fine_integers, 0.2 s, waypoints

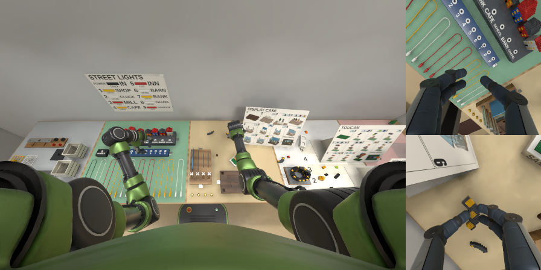R 638 -215 64, 5 1 -100, -94 35 -4, 13, tips 0 -14 146, 12 15 147, -12 16 147. L 451 340 222, 0 0 -100, 74 -67 0, 24, tips 0 21 146, 12 -20 147, -12 -20 147. Base. Head 0 59. Camera 102 0 959, 51 0 -86, 0 -100 0
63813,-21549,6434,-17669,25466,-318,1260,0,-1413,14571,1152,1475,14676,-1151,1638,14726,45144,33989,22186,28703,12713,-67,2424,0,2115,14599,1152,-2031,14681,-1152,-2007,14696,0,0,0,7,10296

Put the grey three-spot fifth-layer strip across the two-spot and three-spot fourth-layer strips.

62955,-22719,9681,-11748,28043,-639,0,0,-922,14413,1151,1232,14646,-1151,1016,14527,45137,33964,22188,28702,12713,-66,2433,0,2048,14587,1151,-1981,14667,-1152,-2135,14696,7,48,-1,-1,10297
